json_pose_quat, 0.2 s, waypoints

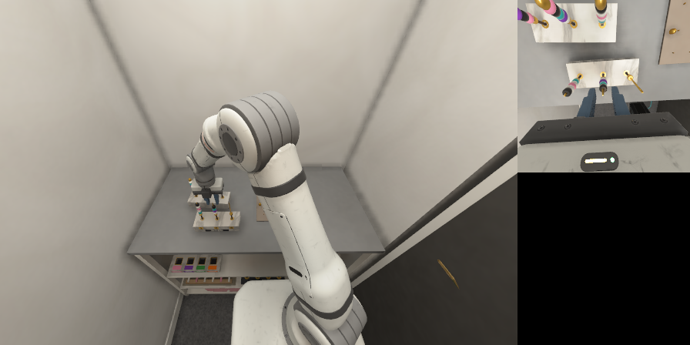R 455 330 1028, 1 0 -100, 0 -100 0, 27. Base. Camera 6 148 1617, 72 -2 -69, -3 -100 0
{"arm": {"position": [0.455, 0.330, 1.028], "rotation": [0.000, -1.000, -0.002, -0.005], "gripper": 0.027}, "base": [0.000, 0.000, 0.000]}

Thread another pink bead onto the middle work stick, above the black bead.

{"arm": {"position": [0.480, 0.307, 1.049], "rotation": [0.000, -1.000, -0.002, -0.004]}}
